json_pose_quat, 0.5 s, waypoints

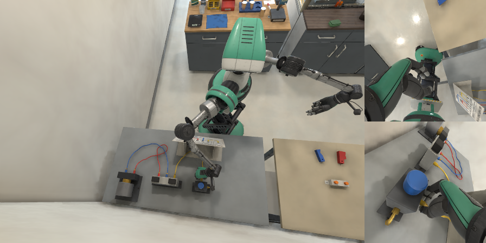R 153 -622 56, 10 -4 -99, -87 -49 -7, 12, tips 15 33 125, 24 60 126, 7 59 126, -10 40 66, -22 40 59. L 492 65 347, -66 -63 -41, -19 -39 90, 29, tips 15 -25 125, 24 -69 126, 7 -69 126, -10 -40 66, -21 -39 59. Base. Camera 249 -738 1355, -34 28 -90, 80 60 -11
{"right": {"position": [0.153, -0.622, 0.056], "rotation": [0.010, -0.862, 0.505, -0.054], "gripper": 0.012, "thumb": [0.015, 0.033, 0.125], "index": [0.024, 0.060, 0.126], "middle": [0.007, 0.059, 0.126], "ring": [-0.010, 0.040, 0.066], "little": [-0.022, 0.040, 0.059]}, "left": {"position": [0.492, 0.065, 0.347], "rotation": [0.482, 0.795, -0.271, -0.251], "gripper": 0.029, "thumb": [0.015, -0.025, 0.125], "index": [0.024, -0.069, 0.126], "middle": [0.007, -0.069, 0.126], "ring": [-0.010, -0.040, 0.066], "little": [-0.021, -0.039, 0.059]}, "base": [0.000, 0.000, 0.000]}

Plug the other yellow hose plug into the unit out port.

{"right": {"position": [0.153, -0.621, 0.056], "gripper": 0.000, "thumb": [0.021, 0.077, 0.100], "index": [0.020, 0.036, 0.115], "middle": [0.005, 0.038, 0.113], "ring": [-0.010, 0.040, 0.061], "little": [-0.021, 0.040, 0.056]}, "left": {"ring": [-0.010, -0.040, 0.065]}}
